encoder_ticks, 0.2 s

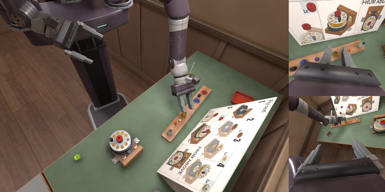R joints -11 -9 56 139 -47 -61 -154, 275 -3 331, 41 73 -54, 61 -67 -43, 94. L joints 19 53 51 65 149 34 8, 553 289 86, 69 -7 -72, -11 -99 0, 32. Torso joints 883. Base. Camera 781 -60 676, -52 28 -81, 47 88 1
1926,1942,2690,3624,1513,1356,294,94,2263,2652,2634,2782,3738,2436,2141,32,883,0,0,2048

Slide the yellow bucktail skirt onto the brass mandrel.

1926,1942,2690,3624,1511,1355,294,94,2262,2659,2631,2776,3738,2434,2143,32,883,0,0,2048
